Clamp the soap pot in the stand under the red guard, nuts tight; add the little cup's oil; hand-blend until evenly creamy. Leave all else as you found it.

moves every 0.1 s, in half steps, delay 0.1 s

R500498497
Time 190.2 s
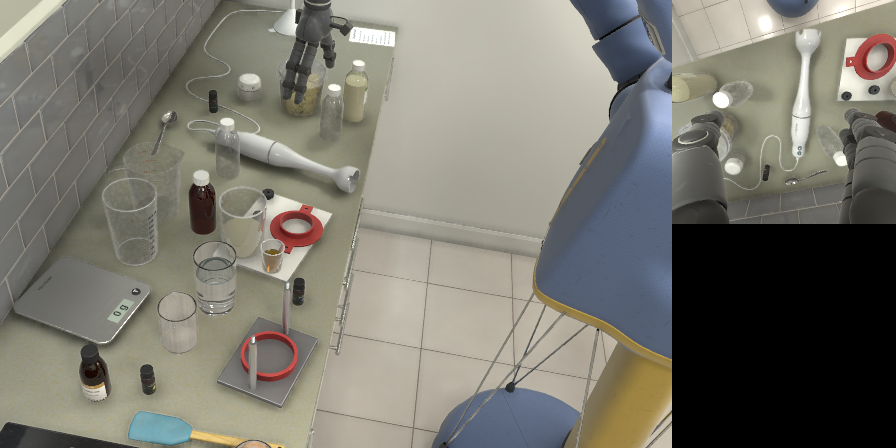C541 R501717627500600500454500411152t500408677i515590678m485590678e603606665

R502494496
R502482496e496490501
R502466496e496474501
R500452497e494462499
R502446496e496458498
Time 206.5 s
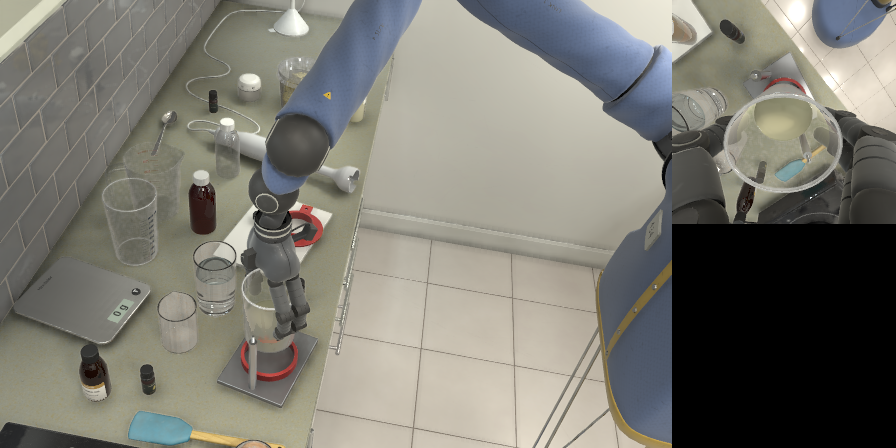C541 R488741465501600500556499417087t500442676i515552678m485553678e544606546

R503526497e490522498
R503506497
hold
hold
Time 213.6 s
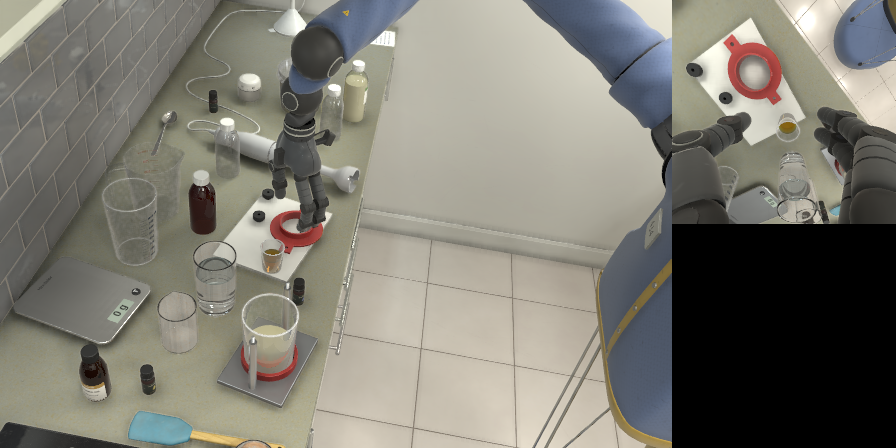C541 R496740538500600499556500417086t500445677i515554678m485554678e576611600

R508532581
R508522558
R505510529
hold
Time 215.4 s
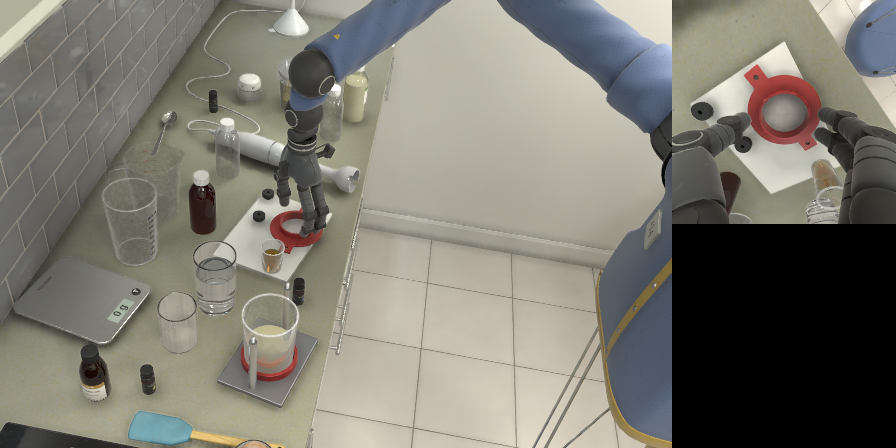C541 R497764557500600500556500417087t500444677i515554678m485554678e580631611

hold
R502500499
hold
hold
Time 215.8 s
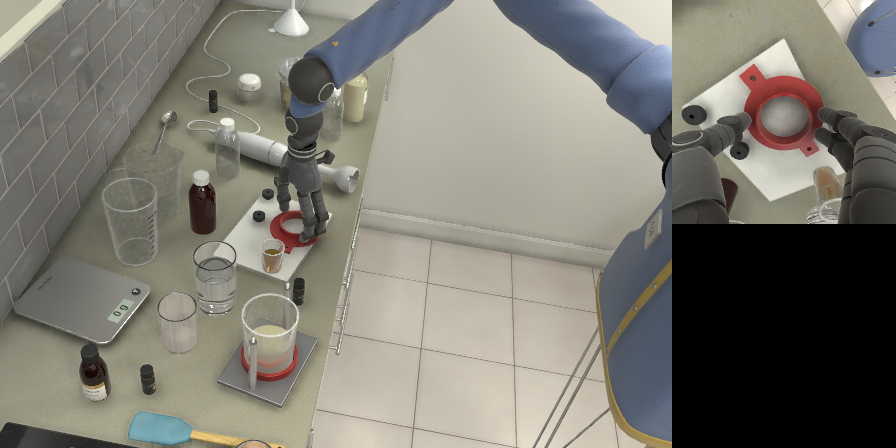C541 R498767557500600500556500417087t500444677i515554678m485554678e580633611

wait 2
R502498496t500504500i500496500m500496500
Rt500505500i500495500m500495500
R502498499t500505500m500495500
Rt500505500i500495500m500495500
Rt500505500i500495500m500495500
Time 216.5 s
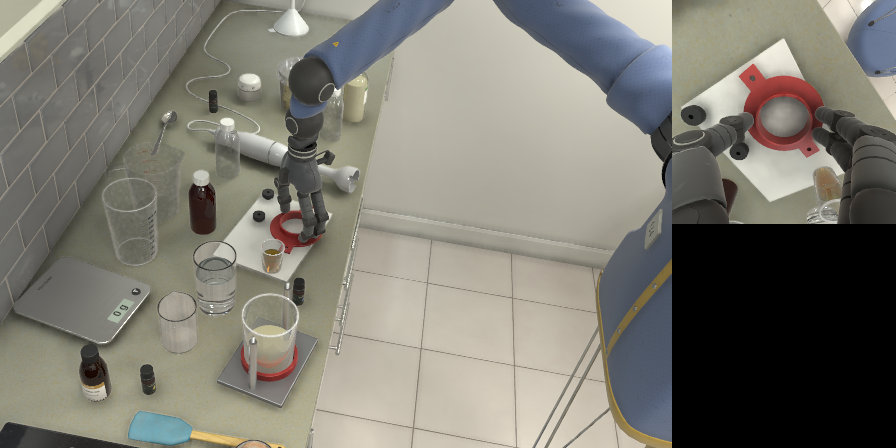C541 R498767557500600500556500417079t500449677i515550678m485550678e580633611

Rt500505500i500495500m500495500
Rt500505500i500495500m500495500
Rt500503500i500498500m500498500
Rt500508499i500494499m500495499
Rt500514498i500491499m500491499
R502494496t500515498i500489499m500489499
R502482496t500515498i500488499m500488499
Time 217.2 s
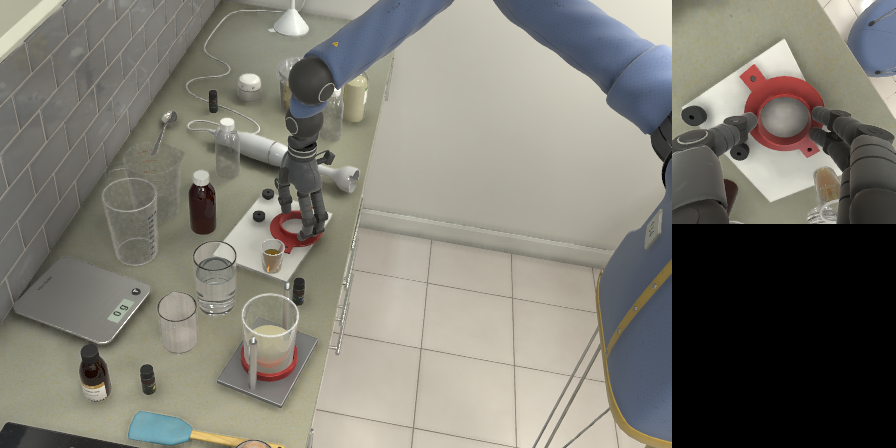C541 R498767557500600500556500417069t500453677i515546678m485546678e580633611

R502466496i500488498
R502448496e507474499
R502432490t500515497
R500420474500502500500
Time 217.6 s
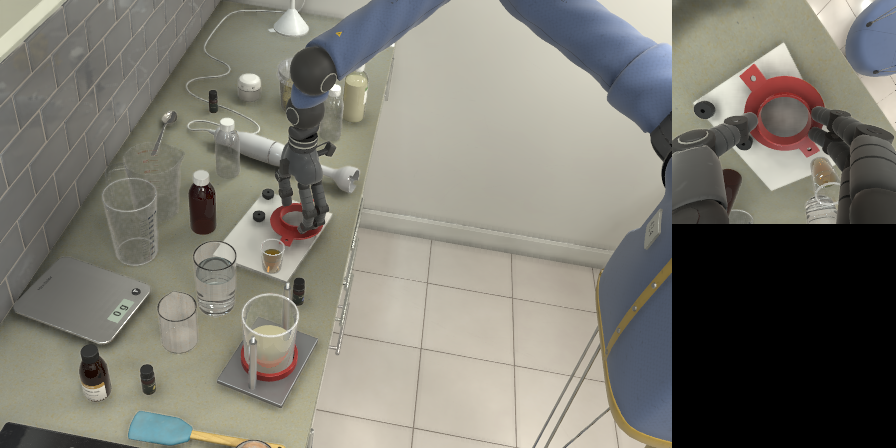C541 R498760557499600500556500417069t500453677i515545678m485545678e581630612

R496418457
R494428435502502499500e478464469
R493440418502502499500e467466460
R492450407502504499500e460472453
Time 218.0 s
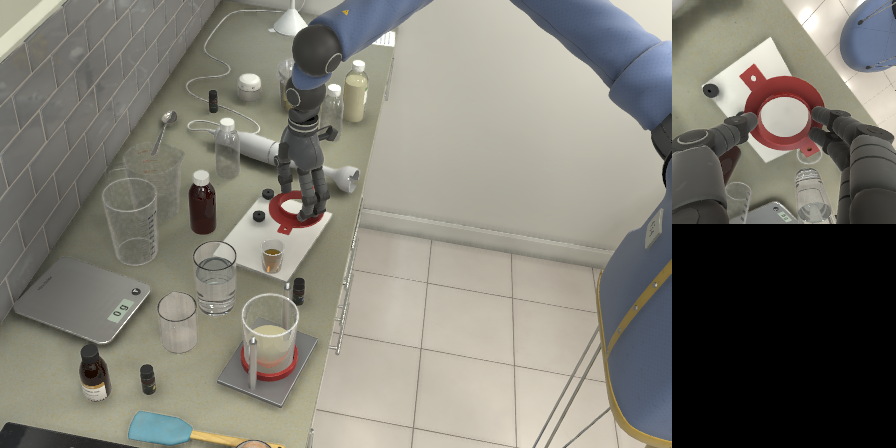C541 R497745547499600500554501416069t500454676i515545678m485545678e581622608

R491454402e457480453
R492456401499502498500e457482450
R493456403499502498500e459482449
R495460401500502500500e459482446
